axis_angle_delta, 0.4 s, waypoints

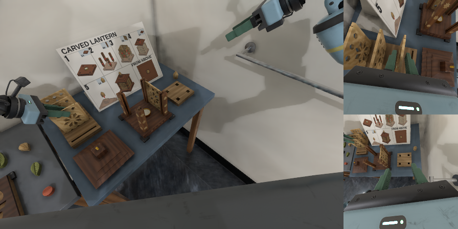R 605 -255 364, 45 55 -70, 76 -64 -1, 55. L 563 363 122, 42 -52 -74, -78 -63 0, 24. Base. Head -7 52. Camera 165 -9 552, 61 -7 -79, -12 -99 0

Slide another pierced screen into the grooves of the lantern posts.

right position: 0.0 0.0 0.0
left position: 0.3 -0.4 -0.6; rotation: -0.09 0.15 0.98 0.2
base: 0.0 0.0 0.0
